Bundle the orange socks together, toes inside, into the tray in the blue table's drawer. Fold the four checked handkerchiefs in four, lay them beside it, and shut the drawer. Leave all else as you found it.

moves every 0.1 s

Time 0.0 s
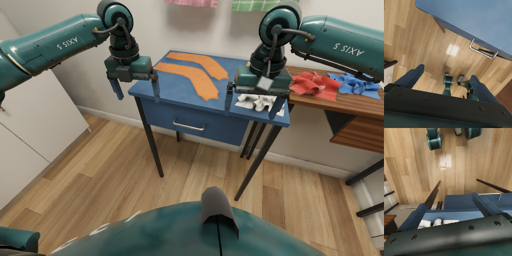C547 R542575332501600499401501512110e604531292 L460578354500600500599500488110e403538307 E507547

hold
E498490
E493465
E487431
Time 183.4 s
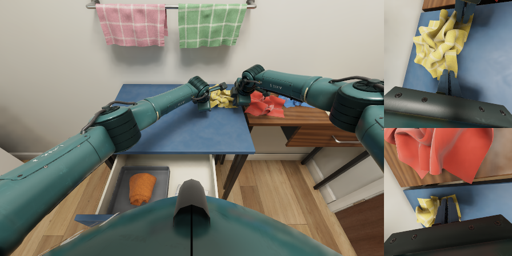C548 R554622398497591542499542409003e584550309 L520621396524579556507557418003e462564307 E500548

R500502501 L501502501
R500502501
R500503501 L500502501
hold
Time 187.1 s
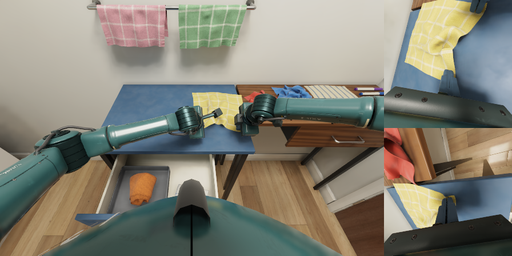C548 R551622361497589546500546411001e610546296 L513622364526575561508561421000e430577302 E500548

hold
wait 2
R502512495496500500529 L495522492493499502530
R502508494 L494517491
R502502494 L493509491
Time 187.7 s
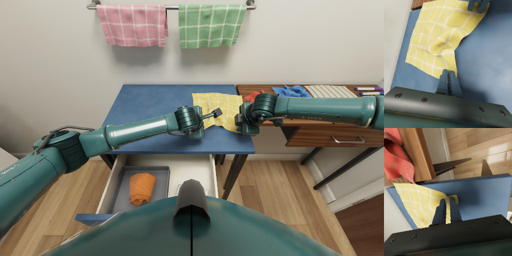C548 R551621360497589545500545411015e610545295 L512621363526575560508560421010e429576302 E500548

R502497496 L494504491
R501497498 L496504493495500502500
R500497500498500501500 L498504494495500502500
R500497499497500500500 L498503496495500503500
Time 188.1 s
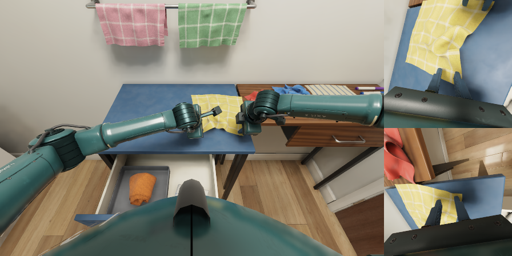C548 R552619358497591542499542409030e611544294 L511619360524579557508557418030e427575301 E500548

R501498500496500500500 L499502497494500503500
R500499500495500500500 L500501498492500503500
R500499500494500500500 L500500498490500504500
R500499500493500499500 L500499499489500505500
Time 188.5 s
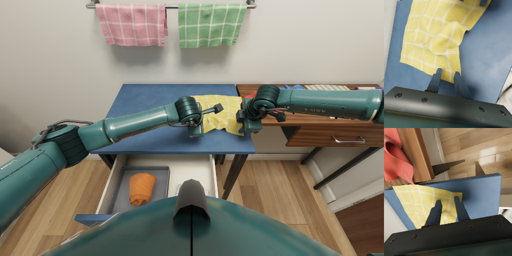C548 R552619358497593535500535406030e610543295 L510620359520585548505548412030e430573303 E500548

R501500500492500499500 L501498499488500505500
R500500500490500499500 L500499499486500505500
R500500500489500499500 L500500499485500506500
R500500500488500499500 L500500499483500507500
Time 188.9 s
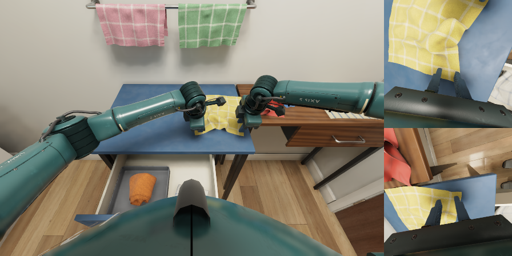C548 R552618358498597522500522402030e606542298 L510619359513594530502530405030e437569306 E500548

R501501500488500499500e485497511 L501500499482500508500
R500501500488500499500 L501500499483500508500
R500500500489500499500 L500500499485500507500
R500501499491500499500 L500501500488499505500
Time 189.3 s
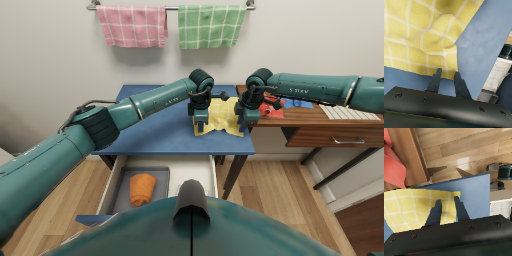C548 R552619358499600505500505400030e600543302 L510620358503600507500507400030e450564309 E500548

R500501500495500500500 L500500500492499503500
R500501500498500500500
hold
hold
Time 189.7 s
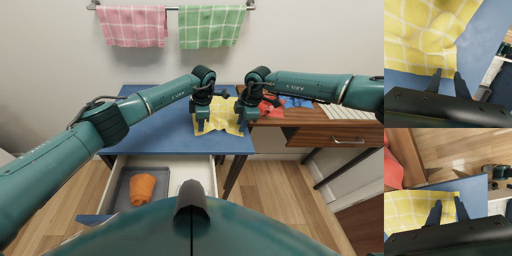C548 R552619358499600500500500400030e599543303 L510620358500600499501499400030e455562309 E500548

hold
hold
R502500499500503500500 L498501499500498500500
R505501498499507499500 L497502498500496500500
R507503497499510499500 L495503497500493500500
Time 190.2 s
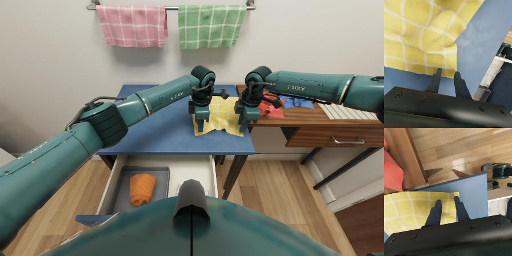C548 R553619357500600500496500400030e599543302 L510620358500600500504500400030e454563309 E500548

R507505497500512500500 L494505497500491500500
R506507497500512500500 L495506497500491500500
R504508497500509500500 L497507498500493500500
R501507498500506500500 L499507498500496500500
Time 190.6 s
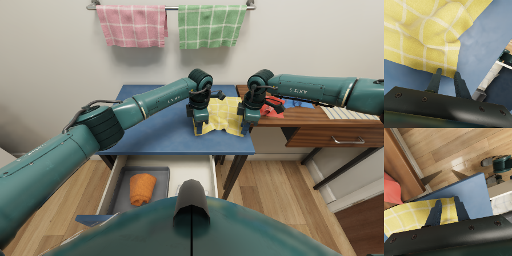C548 R555622356500600500480500402030e601544301 L508622357500600500515500401030e451565308 E500548

R500506499500503500500 L499506499
R500503500
hold
L500501500
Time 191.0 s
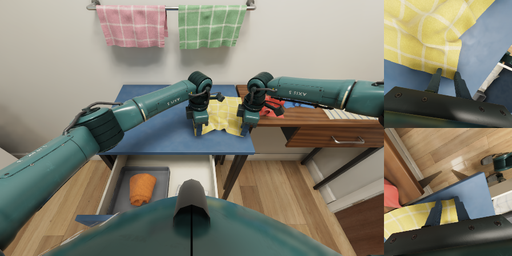C548 R555623356500600500478500403030e601545301 L508624357500600500517500401030e451565308 E500548

R500500500500501500500
hold
R500500500500500500500
hold
R500502500 L500501500
R500503500 L500502500
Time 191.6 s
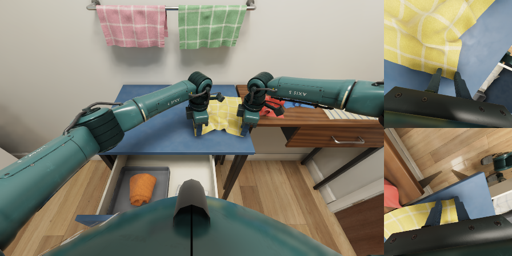C548 R555623356500600500477500403030e601545301 L508624357500600500517500401030e451565308 E500548

R500504500 L500503500
R500503500 L500503500
R500503500 L500504500
R500504500
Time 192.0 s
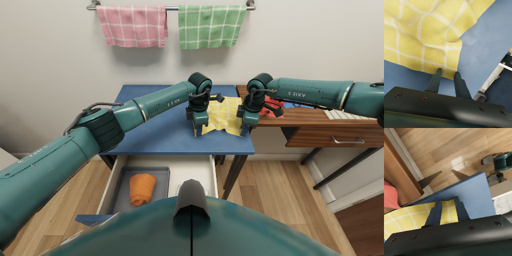C548 R555624356500600500477500403030e600545302 L508625357500600500517500401030e451566308 E500548

hold
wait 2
R500503500500500500490 L500504500500499500490
R500503500500500500490 L500503500500499500490
R501503500500500500490 L500503500499500500490
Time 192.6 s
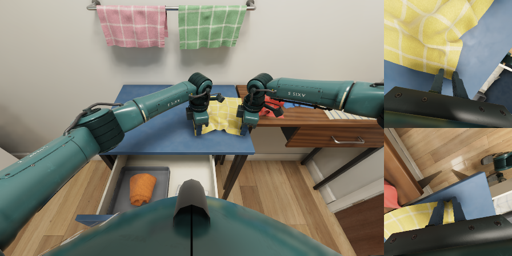C548 R555624356500600500477500403020e600545302 L508625357500600500517500402019e451566308 E500548

R501503500500500500490 L499503500499500500490
R501503500500500500490 L499503500500500500490
R500503500500500499495 L500504500500500500494
R500503500500500499495
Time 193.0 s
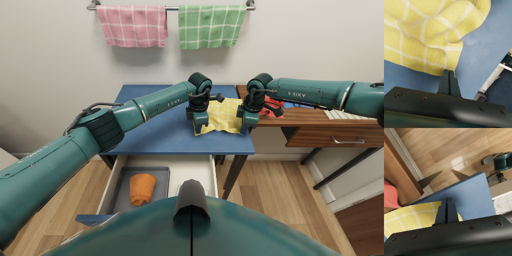C548 R555624356500600500477500403002e600545302 L508625357500600500517500401002e451566308 E500548

L500503500
hold
R501504500
hold
R501503500
L500504500
hold
hold
hold
R501504500 L500503500
hold
hold
hold
R501503500 L500504500
hold
hold
L500503500
R501504500
hold
hold
R501503500 L500504500
hold
hold
hold
R501504500 L500503500
hold
hold
hold
R501503500 L500504500
hold
hold
hold
R501504500 L500503500
hold
hold
hold
R501503500 L500504500
hold
hold
hold
R501504500 L500503500
hold
hold
hold
R501503500 L500504500
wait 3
R501504500 L500503500
hold
hold
L500501501
L500500501
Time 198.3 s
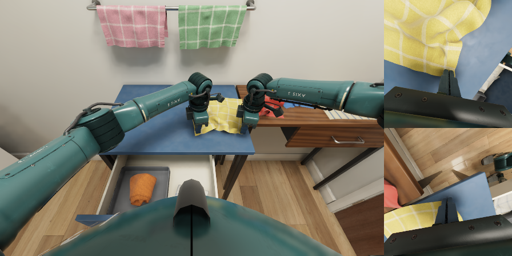C548 R555624356500600500477500403002e600545302 L508624357500600500517500401001e451566308 E500548

L500498501
L500496501
L500495501
hold
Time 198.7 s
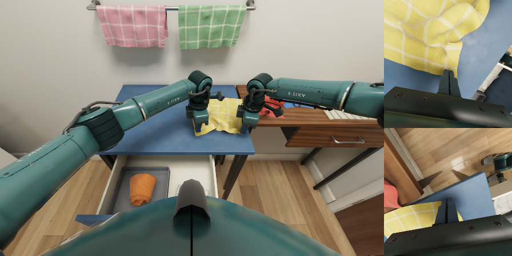C548 R555624356500600500477500403002e600545302 L508623357500600500517500401001e451565308 E500548

L500499501
hold
L500500500
hold
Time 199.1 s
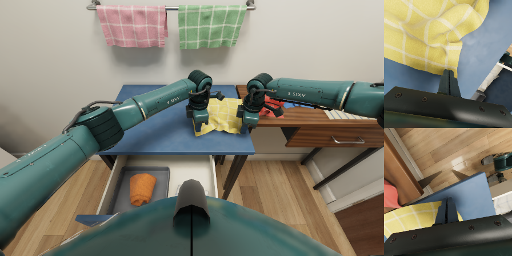C548 R555624356500600500477500403002e600545302 L508623357500600500517500401001e451565308 E500548

hold
hold
hold
L500501501
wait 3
L501500501500500500535
L501499502
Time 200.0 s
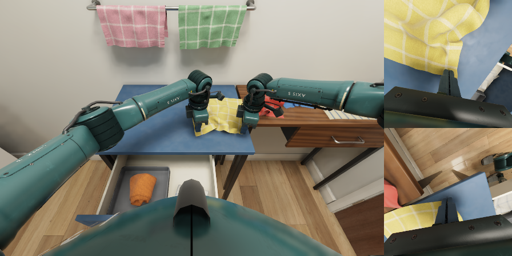C548 R555624356500600500477500403002e601545302 L508623357500600500517500402003e451565308 E500548

L501498502
L501498502
hold
hold
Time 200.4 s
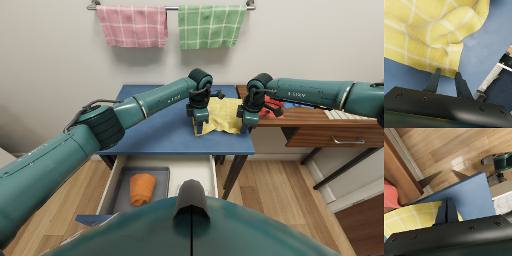C548 R555624356500600500477500403002e600545302 L508622358500600500517500402036e452564309 E500548

hold
L501503500500500501505
L501504501
L501505501
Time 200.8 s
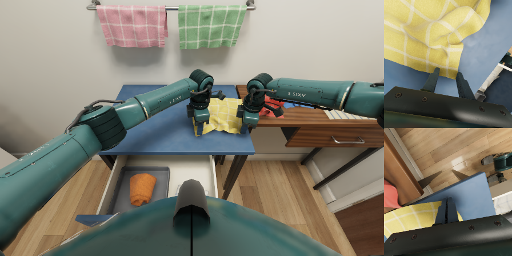C548 R555624356500600500477500403002e600545302 L508623358499600500517500402041e453564308 E500548

L500505501
hold
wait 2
L500501501
L500503501
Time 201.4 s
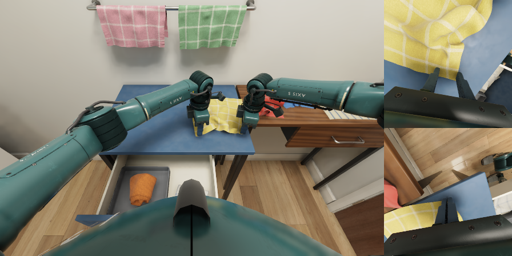C548 R555624356500600500477500403002e600545302 L508624358499600500517500401041e453565308 E500548

L500504500
L500504500
L500504500
hold
hold
L500505500
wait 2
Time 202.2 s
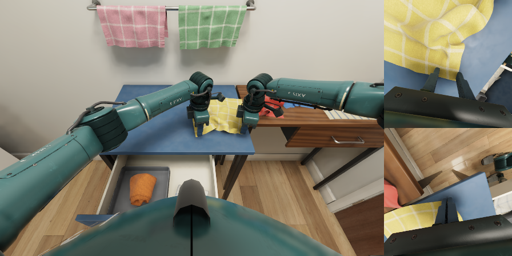C548 R555624356500600500477500403002e601545302 L508625358499600500517500401041e453565308 E500548

L500504500500500500490
L500504500500500500490
L500504500500499500490
L499504501500499500490
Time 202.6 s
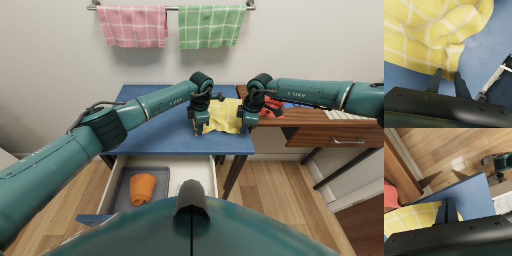C548 R555624356500600500477500403002e600545302 L509625358500600500518500402026e453565308 E500548

L499504501500500500490
L499504501500500500490
L499504500500500500490
L500504500499500500494
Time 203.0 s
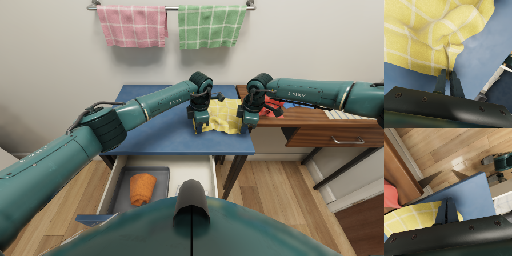C548 R555624356500600500477500403002e600545302 L508625358500600501517501402007e453565308 E500548

L500504500499500500494
hold
L499504501
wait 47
R501500501 L499500501
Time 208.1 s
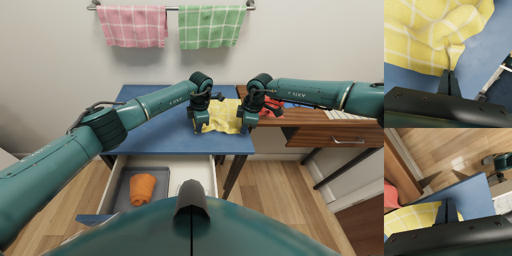C548 R555624356500600500477500403002e600545302 L509625358500600500517500402002e453565308 E500548

R500495503499499500500 L498496502
R500488505500498500500 L497487503500501500500
R499480505500497500500 L496479502501502500500
R498474503500496500500 L494473501501503500500
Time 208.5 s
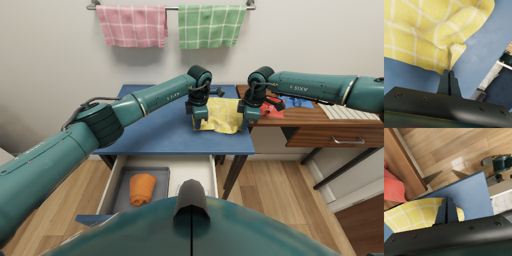C548 R555618358500600499481500402002e600543302 L507618359500600500516500401002e451563309 E500548

R497470503500496500500 L493471501501503500500
R495469501502497500500 L490470501501503500500
R492468500503497500500 L488470499502503500500
R490468500503497500500 L486470499503502501500
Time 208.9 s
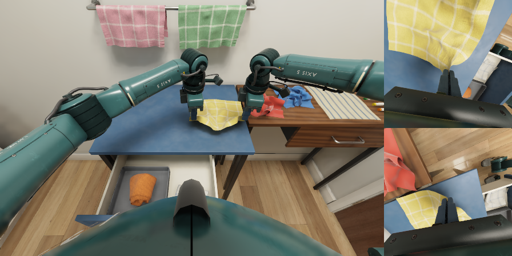C548 R552605358500600502486502401002e601538301 L503606359500600503511503401002e445558311 E500548

R487468500504497500500 L485471499504502501500
R486469500505497500500 L484472500505502500500
R485469500505497500500 L482473499505502500500
R485471500504498500500 L483474499504502500500
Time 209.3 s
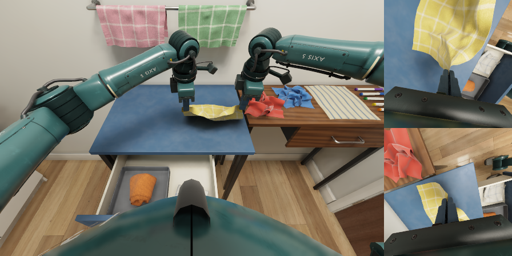C548 R547592358500600509490509401002e601532301 L496594358499599510509510401002e437554311 E500548

R485472500504498500500 L483475499504502500500
R486474497504497500500 L483476497504502500500
R487476494504497500500 L483476493504502501500
R485476491504498500500e497484499 L483477490504502501500
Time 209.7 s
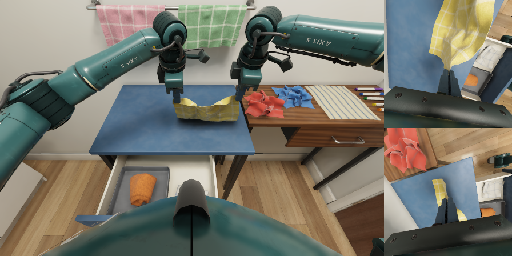C548 R541581357500599515493515401002e599527302 L489583356499599516505516401002e429550311 E500548

R485477488504498499500 L483477487504502501500
R484477485504498499500 L482478484503502500500e476486495
R484478482503497500500 L481478481503502500500e471477493
R484479479503497500500 L481479479503502501500e470475491
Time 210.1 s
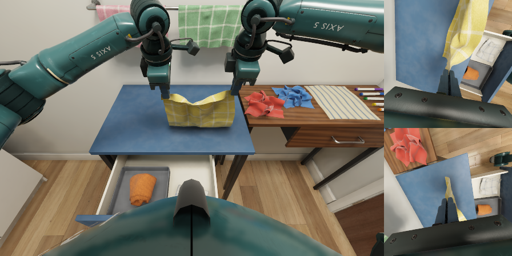C548 R534571350500598520497520402002e599520301 L481574350500598521503521402002e418545308 E500548

R484481478503498500500 L481480478503502501500e473477490
R485484479503499499500 L483483479503501500500e476481490
R487487482502499499500 L486487482502501500500e481485490
R490490486502499500500 L489490486502501501500e487492493
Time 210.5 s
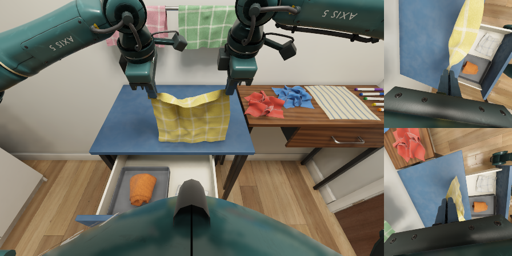C548 R528565342500597525499525403002e597516300 L475567341500597525501525403002e408536304 E500548

R494494491501499500500 L493493491
R497497495 L497496495
hold
hold
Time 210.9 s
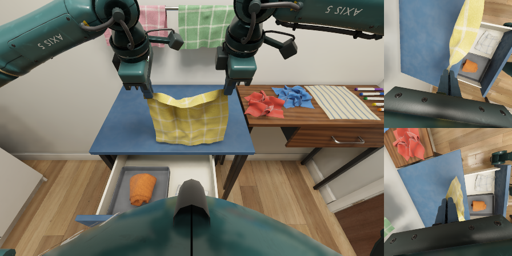C548 R527563340500597525499525403002e597515300 L473566339499597526500526403002e406536303 E500548

hold
hold
hold
hold
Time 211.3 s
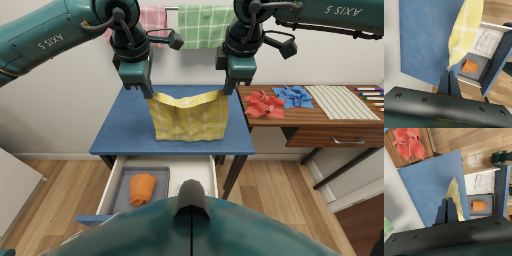C548 R527564340500597525500525403002e597515300 L473566339499597526500526403002e406536303 E500548

hold
hold
hold
hold
